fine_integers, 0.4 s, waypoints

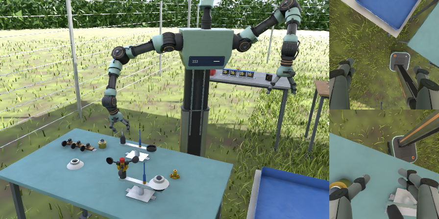R 139 -548 111, -20 27 -94, 14 96 25, 62, tips 0 -40 146, 12 39 147, -12 39 146. L 411 361 452, 0 0 -100, 0 -100 0, 126, tips 0 75 145, 12 -74 147, -12 -74 147. Base. Camera 1755 -443 885, -93 10 -36, 10 99 2
13853,-54819,11101,-1654,-28918,-3894,6192,0,-4016,14570,1152,3875,14663,-1151,3897,14648,41082,36078,45227,-31410,2,27,12610,0,7515,14544,1151,-7409,14653,-1152,-7409,14653,0,0,0

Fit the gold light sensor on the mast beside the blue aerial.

13985,-66253,9104,-3919,-30905,-945,6229,0,-3966,14558,1152,3949,14655,-1151,3931,14650,41102,36089,45210,-31410,1,25,12610,0,7516,14543,1151,-7410,14652,-1152,-7410,14652,1,-2,1
